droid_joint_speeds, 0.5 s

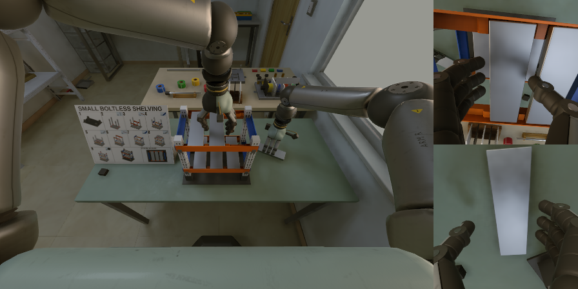R joints 95 31 -124 70 -62 15 -22, 623 -295 787, -1 0 -100, -89 45 1, 86, tips 0 -53 145, 23 51 147, 0 51 147, -23 50 147. L joints 127 7 -116 95 -65 35 89, 510 -5 1038, 0 -1 -100, -1 100 -1, 59, tips 0 41 145, 23 -36 146, 0 -36 146, -23 -36 147. Torso joints 698. Base. Head 0 52. Camera 131 -2 1417, 62 0 -79, 0 -100 0

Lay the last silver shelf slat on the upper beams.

[0.00, 0.00, 0.00, 0.00, 0.00, 0.00, 0.00, 0.32, 0.000, 0.000, 0.000, 0.000, 0.000, 0.000, 0.000, 0.000, 0.000, 0.000, 0.000, 0.000, 0.15, 0.22, -0.04, 0.17, -0.03, 0.07, -0.09, 0.52, 0.000, -0.003, 0.000, 0.000, -0.003, 0.000, 0.000, 0.000, 0.000, 0.000, 0.000, 0.000, 0.001, 0.000, 0.000, 0.000, 0.00, 0.00]
